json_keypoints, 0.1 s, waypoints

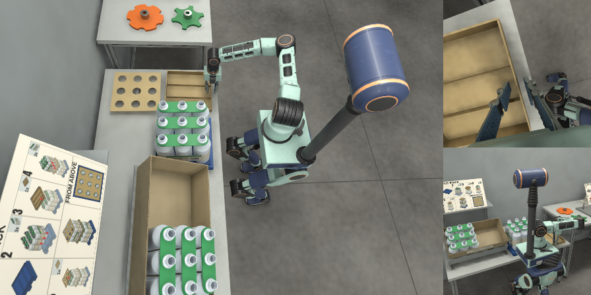R 300 -406 635, -1 -1 -100, -100 4 1, 35. Base. Camera 411 549 1941, -10 -40 -91, -99 6 9
{"arm": {"points": [301.0, -405.8, 754.8, 327.3, -407.4, 634.6, 272.7, -405.5, 635.0]}, "base": [0.0, 0.0, 0.000]}

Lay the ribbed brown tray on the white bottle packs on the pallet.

{"arm": {"points": [301.7, -404.3, 751.3, 327.4, -406.7, 631.0, 272.8, -404.7, 631.7]}, "base": [-0.2, -0.4, 0.000]}
